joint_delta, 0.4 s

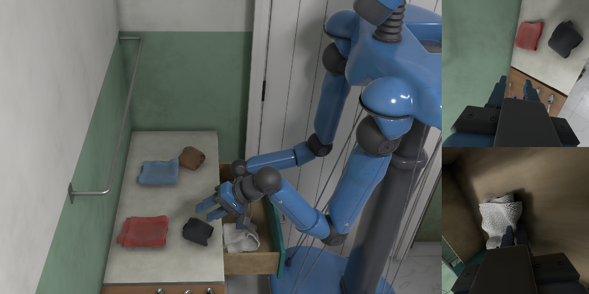R joints -6 -4 84 34 -78 -1, 396 -62 645, 0 55 -84, -1 -84 -55, 10. L joints 6 4 139 10 -93 -93, 534 227 1019, 76 -9 -64, -64 0 -77, 39. Torso joints 626. Base. Camera 543 1187 2014, -4 -79 -62, -100 4 2

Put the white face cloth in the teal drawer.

R506501499500497495517 L500501500500500500500
